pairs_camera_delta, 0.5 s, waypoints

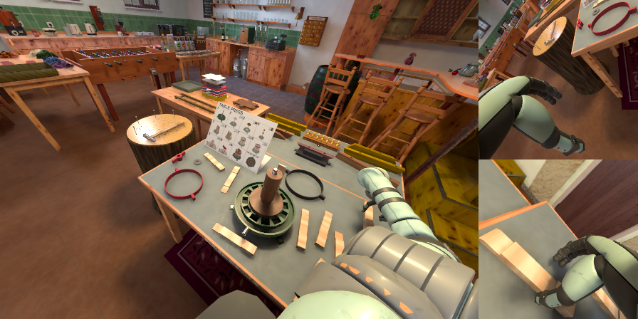R 570 232 680, -8 75 66, 84 40 -36, 51, tips 13 8 105, 20 71 105, 6 71 105. L -549 208 316, -7 75 66, 11 66 -74, 66, tips 13 0 104, 20 -78 106, 5 -79 105. Base. Head -36 36. Camera 625, 7 -75 -66

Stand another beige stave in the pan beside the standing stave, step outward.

R: position x=+1 y=+2 z=+1 rotation rx=-0.2 ry=+0.3 rz=+0.2 grip=+1 thumb thumb_x=-1 thumb_y=-1 thumb_z=+0 index index_x=+0 index_y=+0 index_z=+0 middle middle_x=+0 middle_y=+0 middle_z=+0 | L: position x=+0 y=+0 z=+0 grip=+1 thumb thumb_x=+0 thumb_y=+0 thumb_z=+0 index index_x=+0 index_y=-1 index_z=+0 middle middle_x=+0 middle_y=+0 middle_z=+0 | base forward=+0 left=+0 turn_left=+0.0
